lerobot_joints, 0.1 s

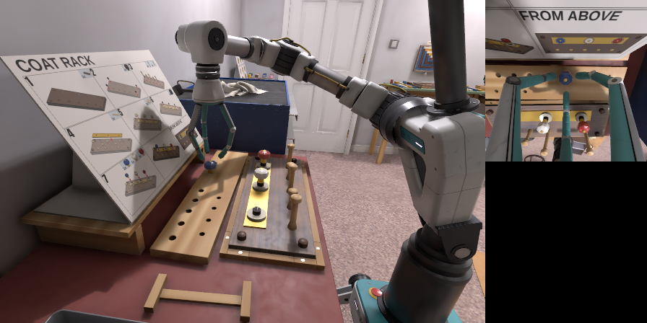R joints 135 25 -98 78 -70 96 -7, 656 -36 77, 0 0 -100, -52 -86 0, 46, tips 0 -29 199, 26 15 200, -25 15 200. Torso joints 103. Base. Camera 485 605 362, 11 -90 -42, -99 -13 3
{"j1.pos": 134.8, "j2.pos": 24.9, "j3.pos": -98.3, "j4.pos": 77.9, "j5.pos": -70.1, "j6.pos": 95.9, "j7.pos": -6.5, "grip.pos": 26, "thumb_x.pos": 0.0, "thumb_y.pos": -29.4, "thumb_z.pos": 199.4, "index_x.pos": 25.5, "index_y.pos": 14.7, "index_z.pos": 199.7, "middle_x.pos": -25.3, "middle_y.pos": 15.1, "middle_z.pos": 199.5, "t1.pos": 103.3, "forward.pos": 0.0, "left.pos": 0.0, "turn_left.pos": 0.0}

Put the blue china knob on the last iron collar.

{"j1.pos": 134.0, "j2.pos": 25.2, "j3.pos": -98.5, "j4.pos": 79.0, "j5.pos": -70.6, "j6.pos": 95.0, "j7.pos": -6.4, "grip.pos": 26, "thumb_x.pos": 0.0, "thumb_y.pos": -29.0, "thumb_z.pos": 199.4, "index_x.pos": 25.9, "index_y.pos": 15.1, "index_z.pos": 199.6, "middle_x.pos": -25.4, "middle_y.pos": 15.1, "middle_z.pos": 199.5, "t1.pos": 103.3, "forward.pos": 0.0, "left.pos": 0.0, "turn_left.pos": 0.0}
